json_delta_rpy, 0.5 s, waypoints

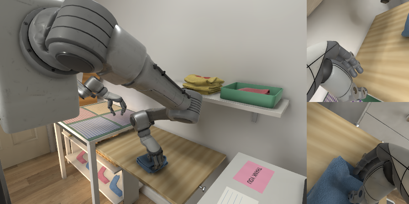R 493 -50 754, 8 9 -99, -8 -99 -9, 36, tips 14 24 134, 25 77 135, 6 76 135, -11 77 132. L 532 305 911, 18 0 -98, -76 64 -13, 31, tips 15 -27 135, 25 -74 135, 7 -74 135, -11 -75 132. Base. Camera -69 -563 1299, 70 66 -29, 69 -72 2

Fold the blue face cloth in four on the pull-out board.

{"right": {"position": {"x": -0.1, "y": -4.3, "z": -1.1}, "rotation": {"roll": 0.3, "pitch": -0.2, "yaw": 0.0}, "grip": 0.00, "thumb": {"thumb_x": 4.1, "thumb_y": 35.8, "thumb_z": -10.5}, "index": {"index_x": -2.1, "index_y": -21.4, "index_z": -5.3}, "middle": {"middle_x": 0.0, "middle_y": -12.7, "middle_z": -3.3}, "ring": {"ring_x": 0.0, "ring_y": -9.3, "ring_z": 0.0}}, "left": {"position": {"x": 0.3, "y": 0.0, "z": -0.1}, "thumb": {"thumb_x": -0.3, "thumb_y": -0.5, "thumb_z": 0.0}, "index": {"index_x": 0.0, "index_y": 0.4, "index_z": 0.0}, "middle": {"middle_x": 0.0, "middle_y": 0.4, "middle_z": 0.0}}}
